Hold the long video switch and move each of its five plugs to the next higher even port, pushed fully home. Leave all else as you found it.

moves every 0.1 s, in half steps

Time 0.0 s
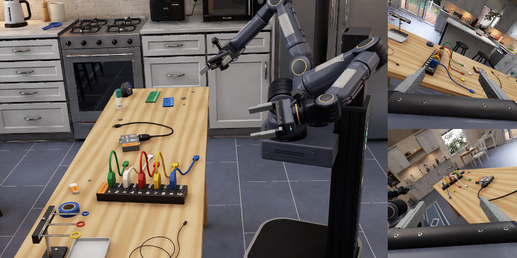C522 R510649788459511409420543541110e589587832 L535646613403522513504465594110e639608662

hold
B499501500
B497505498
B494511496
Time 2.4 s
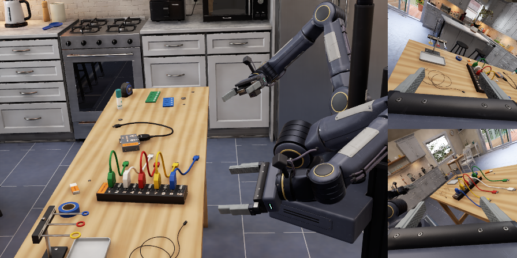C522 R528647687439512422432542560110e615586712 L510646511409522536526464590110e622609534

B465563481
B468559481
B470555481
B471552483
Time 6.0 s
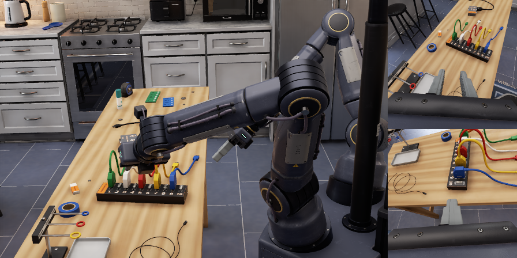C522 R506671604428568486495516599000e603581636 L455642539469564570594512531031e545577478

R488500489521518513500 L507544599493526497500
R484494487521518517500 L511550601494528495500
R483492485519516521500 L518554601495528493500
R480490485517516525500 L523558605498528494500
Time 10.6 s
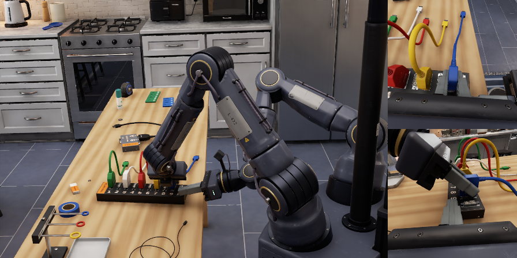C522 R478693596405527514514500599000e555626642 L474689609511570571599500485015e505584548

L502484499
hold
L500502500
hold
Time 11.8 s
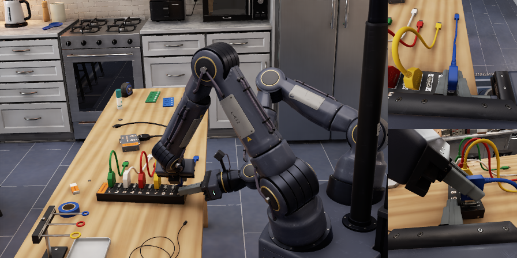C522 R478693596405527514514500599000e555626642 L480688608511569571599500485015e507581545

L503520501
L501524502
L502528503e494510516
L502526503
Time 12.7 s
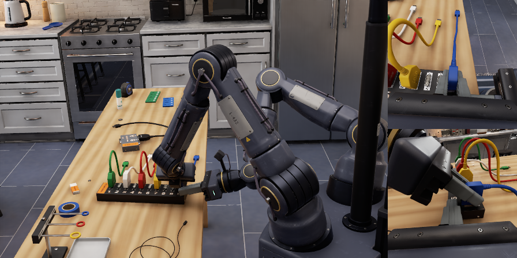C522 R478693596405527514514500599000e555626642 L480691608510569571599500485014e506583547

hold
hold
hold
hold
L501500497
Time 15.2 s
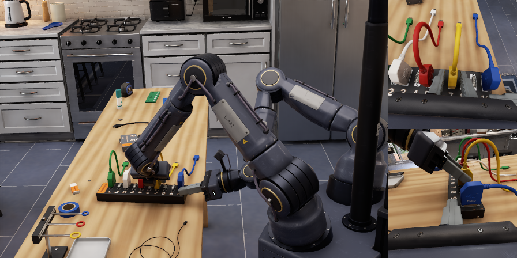C522 R478693596405527514514500599000e555626642 L461690610510569572599501485031e500589550

L503516515
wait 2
L502502499
L502502499500500500470
hold
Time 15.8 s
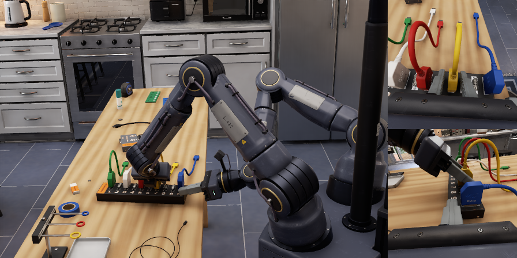C522 R478693596405527514514500599000e555626642 L461691611510569572599501485031e499590552

hold
hold
hold
hold
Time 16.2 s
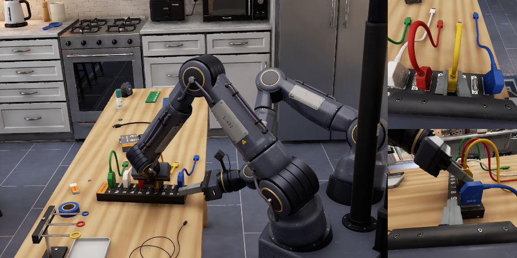C522 R478693596405527514514500599000e555626642 L461691611510569572599501485015e499590552

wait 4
L502494499
L501486497
L501478497
L500474500
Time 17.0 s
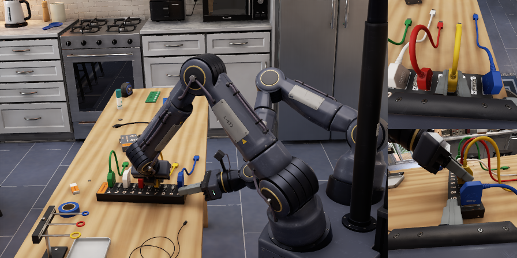C522 R478693596405527514514500599000e555626642 L461688611510569572599501485015e500589551

L501482502
hold
hold
L502502499
hold
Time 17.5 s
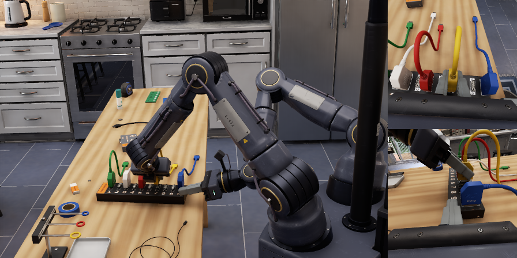C522 R478693596405527514514500599000e555626642 L461687611510569572599501485015e501588550

L509502499
L519502496
L528502495
L528502495
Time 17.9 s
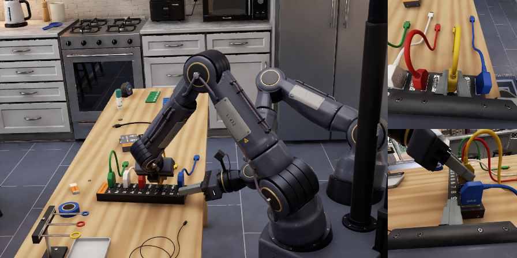C522 R478693596405527514514500599000e555626642 L465687610510569572599501486015e502586549

L525506498
L515508497
L506512498
L502518499
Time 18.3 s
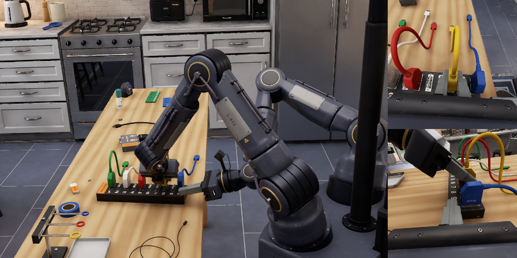C522 R478693596405527514514500599000e555626642 L467689610510569572599501485015e503586549

L503524501
L502528503
L502528503
hold
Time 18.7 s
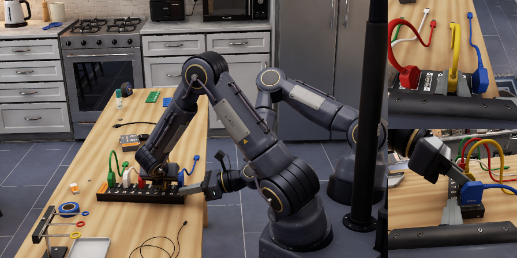C522 R479693595405527514514500599000e555626642 L468691610510568572599501485015e501588550

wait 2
L501510502
L502504499500500500516
L502502499
hold
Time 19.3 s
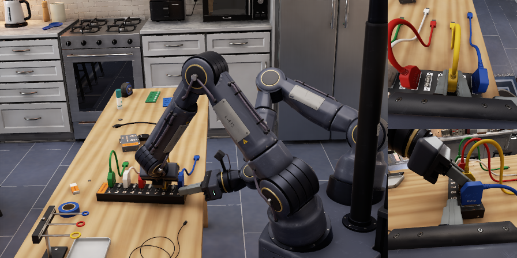C522 R478693596405527514514500599000e555626642 L468691610510568572599501485021e501588549

hold
L501500497
L500488486
R507522500 L496476473
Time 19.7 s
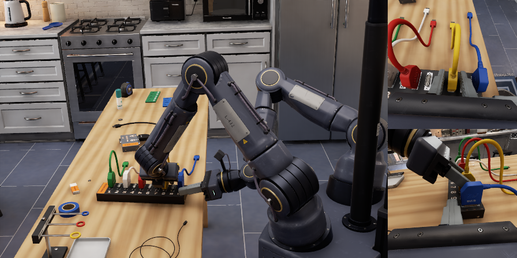C522 R478693596405527514514500599000e555626642 L467690609510568572599501485031e502587548

R506508498 L495468465
R503494498499502491500 L490466463502500499500
R486486497498514489500 L478472471e512486482
R464482498498528489500 L464482483
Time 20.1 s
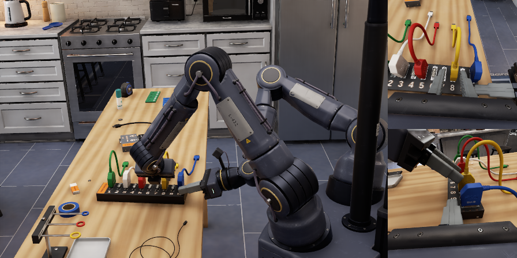C522 R477692596407532517518501598000e555623640 L465683603510568573599500486031e504583543

R441490502498536487500 L447494497
R427498511495538486500 L434500506
R435506515495532489500 L437504511
R454512514496524491500 L452506511
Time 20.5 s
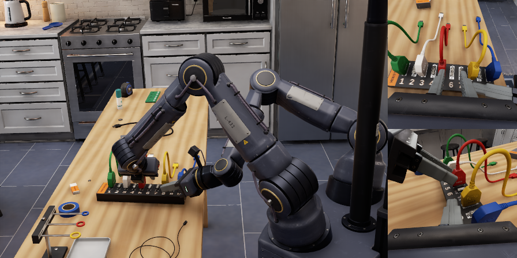C522 R464691597417540538542500591000e548624629 L452683603511568573599500485031e499588546

R476518511499514496500 L471506510
R493524505 L486504507
R503528501 L495502503
R504530499
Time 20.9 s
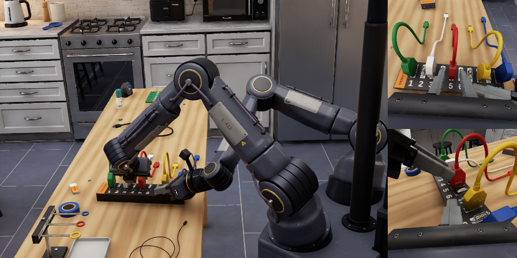C522 R460693598420541543547500588000e545627626 L448683604511568573599500485031e497590548

R506532501
R506532501497500495500 L501504502
hold
hold
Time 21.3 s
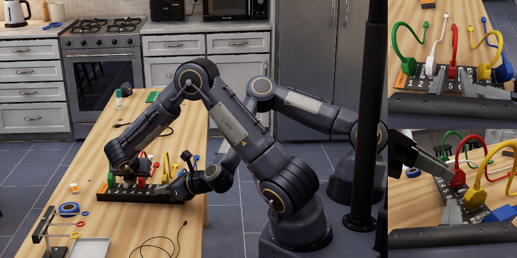C522 R460693598419539544548501588000e545628626 L448683605510568573599500486031e496591548

L503516515
L506528530
L506534537
L505530533
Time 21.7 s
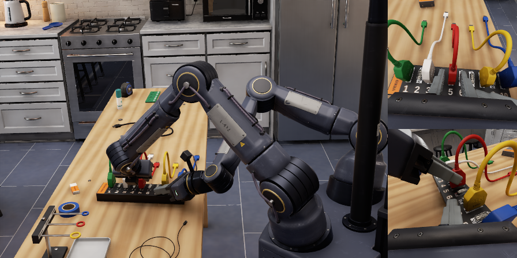C522 R460693598419539544548501588000e545628626 L448688609511568573599500485031e495594551

L506522523
L506516515
L503508508
hold
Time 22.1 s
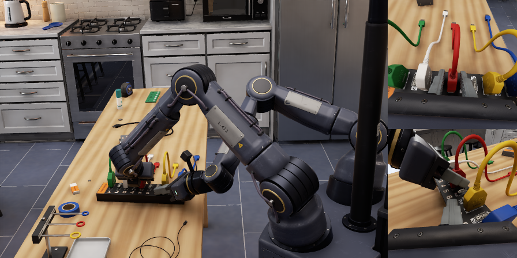C522 R460693598419538544548501588000e545628626 L449691613511568573599500485031e494596553

L500500500
L500500500502500499470
hold
hold
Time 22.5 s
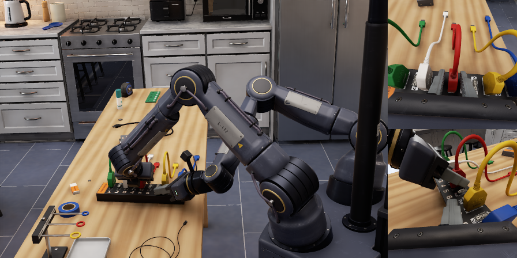C522 R460693598419538544548501588000e545628626 L449691613511567573599500486028e494596553

hold
hold
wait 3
L502494499
L501486497
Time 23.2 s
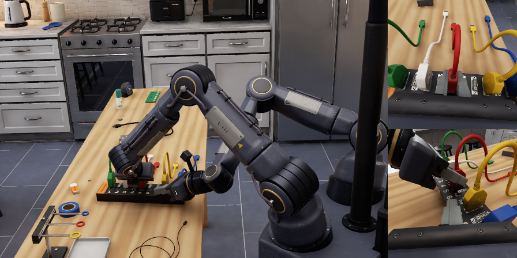C522 R460693598419538544548501588000e545628626 L449691613511567573599500486014e494596553

L502478499
L501474502501500502500
L501480502
hold
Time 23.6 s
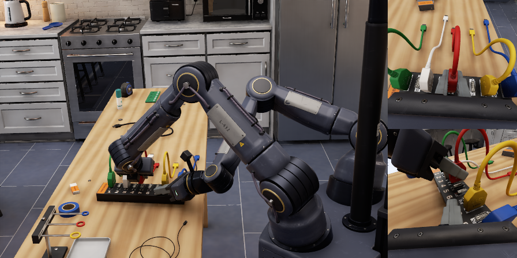C522 R460693598419539544548501588000e545628626 L449687613510567573599500486014e496594552

L502504499
hold
L502502499
hold
L509502499e509492503
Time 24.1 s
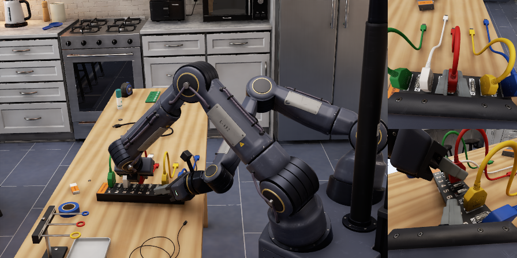C522 R460693598419539544548501588000e545628626 L449687613510567573599500486014e495594552

L521502498
L528502498
L527502496
L522506497
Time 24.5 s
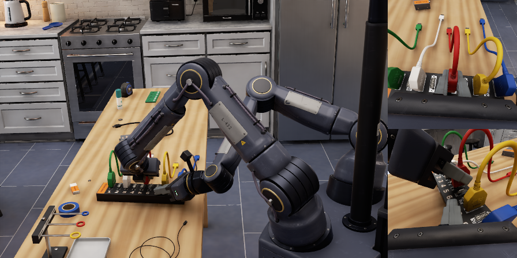C522 R460693598419539544548501588000e545628626 L453687612510567573599500486014e498592552

L515508497
L507512500
L503516501
L501522502
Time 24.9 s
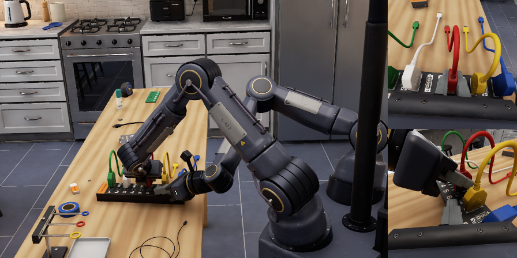C522 R460693598419539544548501588000e545628626 L455689612511567573599500486014e497592552

L501528502
L502528503
hold
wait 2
L501510502
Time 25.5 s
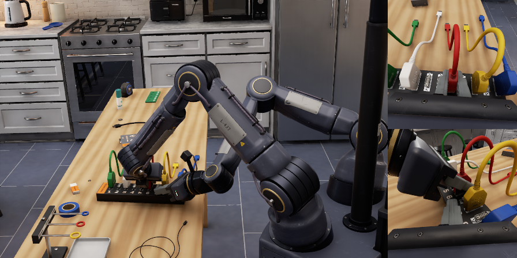C522 R460693598419538544548501588000e545628626 L455691612510567574599501486014e496593552

L500504500500500500516
L500502500
hold
hold
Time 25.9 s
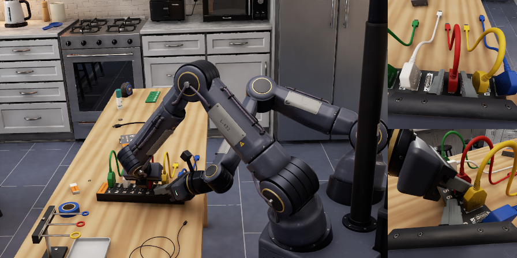C522 R460693598419538544548501588000e545628626 L455691612510567573599500486030e496593552

L503498498
L500488486
L496478473
L494470463
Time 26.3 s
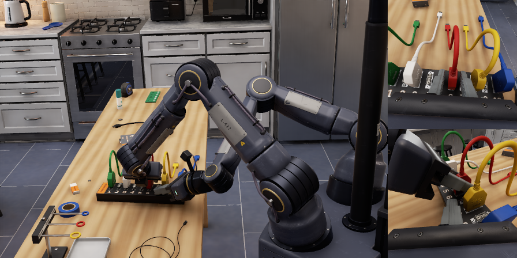C522 R460693598419539544548501588000e545628626 L455688610510567574599501486030e497591550

L491468462
L478472471
L463482484502500499500
L444492497
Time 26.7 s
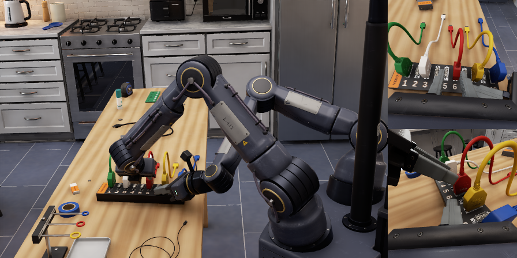C522 R460693598419539544548501588000e545628626 L450682604510567574599500486030e497589546

L434500506e476532519
L437504511
L451506514
L468506510
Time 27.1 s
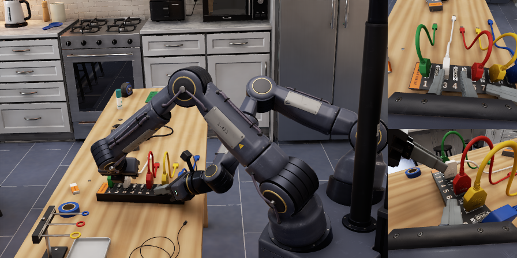C522 R460693598419539544548501588000e545628626 L438683606511566574599500485030e491597550

L483506507
hold
hold
hold
L503514515
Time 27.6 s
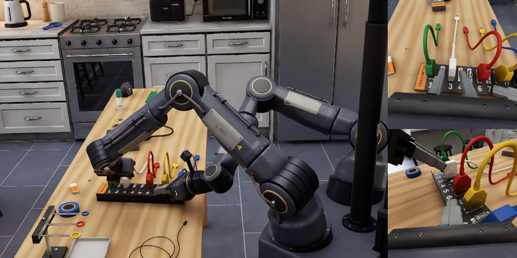C522 R460693598419539544548501588000e545628626 L435683606511566574599500486030e490598550

L504528531
L506534537
L505532533
L504524524
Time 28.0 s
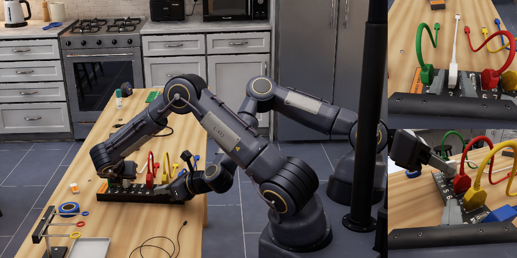C522 R460693598419539544548501588000e545628626 L436689613511566574599500486030e489602554

L504516517
hold
hold
hold
L502502499498500501470
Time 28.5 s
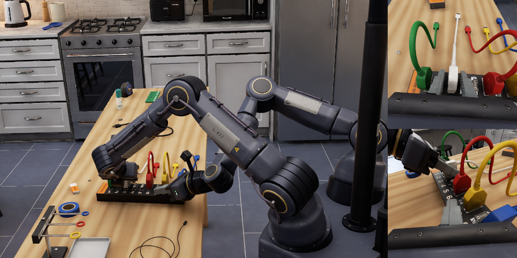C522 R460693598419539544548501588000e545628626 L437691615511566574599500486030e488604555

hold
hold
hold
hold
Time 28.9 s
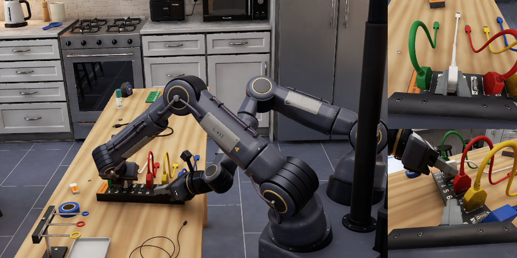C522 R460693598419539544548501588000e545628626 L437691615510567574599500486015e489603555

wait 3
L502494499
L501484497
L502476499
L501472502
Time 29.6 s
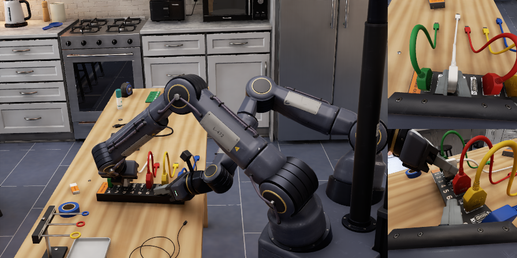C522 R460693598419539544548501588000e545628626 L437690615511567573599500486015e489602555

L501478502
hold
hold
hold
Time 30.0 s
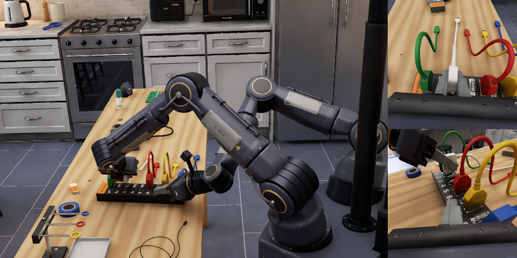C522 R460693598419539544548501588000e545628626 L436686615510567574599501486015e490601555

hold
hold
L502504499
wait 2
L501502502
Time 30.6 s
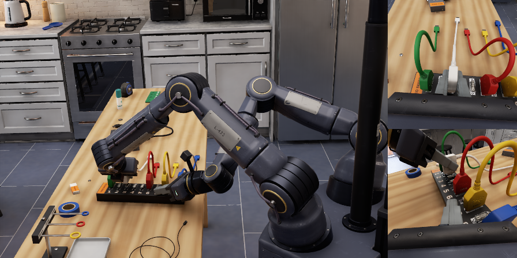C522 R460693598419539544548501588000e545628626 L437687615510567574599500486015e490601555

hold
L507500500
L519500496
L528500498
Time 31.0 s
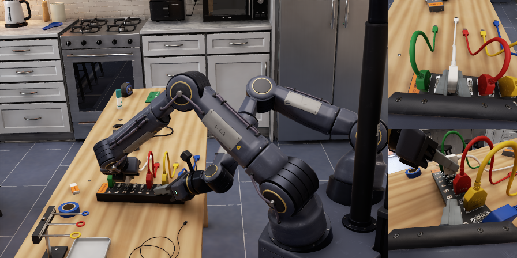C522 R460693598419539544548501588000e545628626 L439687614510567574599501486015e491600554

L529504497
L523506499
L513508498
L507512500
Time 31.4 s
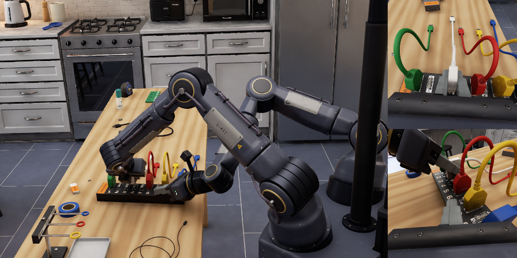C522 R460693598419539544548501588000e545628626 L442688614510567574599501486015e492598554

L504518499
L503524501
L501526502e497510509
L501528504
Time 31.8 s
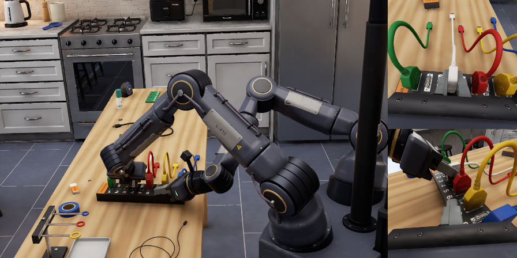C522 R460693598419539544548501588000e545628626 L443691614510566574599501486015e491599554

hold
hold
hold
L501512502
L501504502500500500516
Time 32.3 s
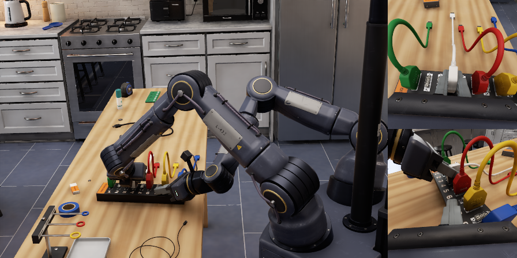C522 R460693598419538544548501588000e545628626 L443691614510567574599501486015e491600555

hold
L501502502
hold
hold
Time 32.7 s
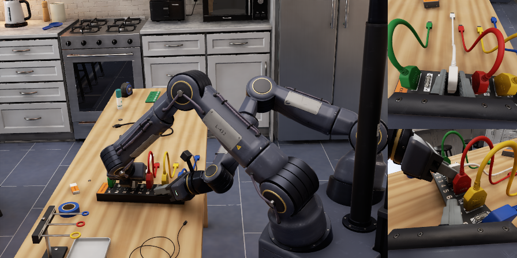C522 R460693598419539544548501588000e545628626 L443691614511566574599500486030e491600555

hold
L501500497
L500490486
L498478472
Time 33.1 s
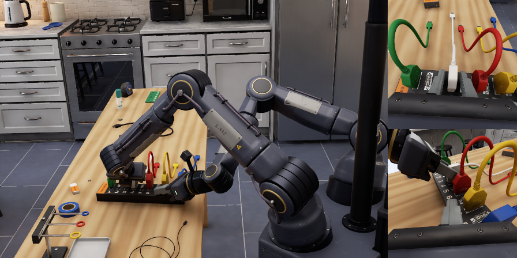C522 R460693598419539544548501588000e545628626 L443690613511567574599500485031e491599554

L494468463
L490466461
L478474471502500499500
L462484483
